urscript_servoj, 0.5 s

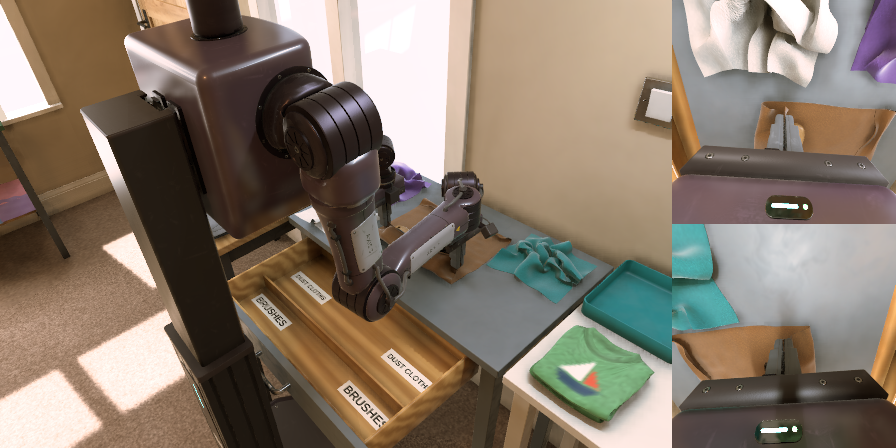R joints 4 -1 -8 89 -36 -91 -46, 454 -128 837, 3 0 -100, -100 0 -3, 2. L joints 2 -1 -11 91 -26 -92 -52, 447 113 837, 2 0 -100, 100 0 2, 2. Torso joints 847. Base. Camera -245 -682 1613, 45 67 -59, 78 -61 -10
servoj([0.0627, -0.0171, -0.1340, 1.5559, -0.6261, -1.5962, -0.8114]) # right
rq_move(251) # right
servoj([0.0354, -0.0190, -0.1951, 1.5843, -0.4612, -1.6002, -0.9139]) # left
rq_move(251) # left
set_torso([0.847])
set_base([0.000, 0.000, 0.0000])

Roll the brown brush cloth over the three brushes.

servoj([-0.0052, -0.0373, -0.1005, 1.6860, -0.6514, -1.6446, -0.8236]) # right
rq_move(247) # right
servoj([-0.0198, -0.0237, -0.1920, 1.6993, -0.4749, -1.6419, -0.9122]) # left
rq_move(247) # left
